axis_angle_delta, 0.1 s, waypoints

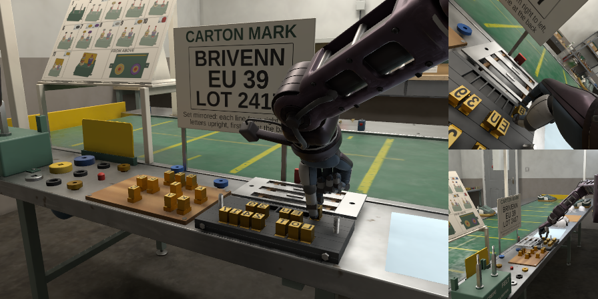R 452 -245 23, 0 -3 -100, 100 -2 0, 5, tips 13 25 104, 13 50 106, 5 37 55, -8 35 49, -18 34 45. Base. Camera -54 -371 242, 84 48 -24, 49 -87 -1

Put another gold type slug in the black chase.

position: 0.0 0.0 0.2; rotation: -0.96 0.23 0.14 0.7; gripper: 0.7; thumb: 0.0 -0.2 0.0; index: 0.0 0.2 0.0; middle: 0.0 0.0 0.0; ring: 0.0 -0.1 0.0; little: 0.0 0.0 0.0
base: 0.0 0.0 0.0
